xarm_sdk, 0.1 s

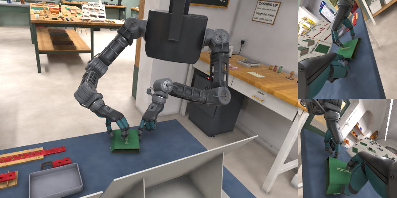R 617 -138 916, 15 33 -93, 20 91 36, 51, tips 11 11 124, 21 77 125, 4 77 125, -13 78 122. L 523 -19 892, 9 18 -98, -92 40 -1, 0, tips 33 -78 94, 28 -110 121, 5 -40 64, -10 -38 59. Base. Camera 1342 63 1471, -89 -12 -45, -18 98 11
right.set_servo_cartesian([616.5, -138.1, 915.7, 159.0, 3.9, 165.9])
right.set_gripper_position(452)
right.move_thumb(11.2, 10.7, 124.0)
right.move_index(21.1, 76.8, 125.3)
right.move_middle(4.4, 76.8, 124.9)
right.move_ring(-12.6, 77.7, 121.6)
left.set_servo_cartesian([522.8, -18.6, 891.5, -179.6, 11.6, -113.5])
left.set_gripper_position(0)
left.move_thumb(32.8, -78.4, 94.5)
left.move_index(28.0, -109.9, 121.4)
left.move_middle(5.3, -40.1, 64.2)
left.move_ring(-9.7, -37.9, 59.0)
base.move(0.0, 0.0, 0.0)

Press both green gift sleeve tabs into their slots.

right.set_servo_cartesian([614.7, -137.8, 910.7, 159.0, 3.9, 164.4])
right.set_gripper_position(361)
right.move_thumb(22.2, 21.7, 124.0)
right.move_index(21.0, 77.0, 125.3)
right.move_middle(4.4, 77.0, 125.0)
right.move_ring(-12.6, 78.3, 121.6)
left.set_servo_cartesian([525.1, -18.1, 891.6, -179.6, 11.6, -115.0])
left.move_thumb(32.7, -78.5, 94.5)
left.move_index(30.3, -114.7, 119.1)
left.move_middle(5.4, -40.3, 64.9)
left.move_ring(-9.6, -38.0, 58.9)
base.move(-0.1, 0.0, 0.0)
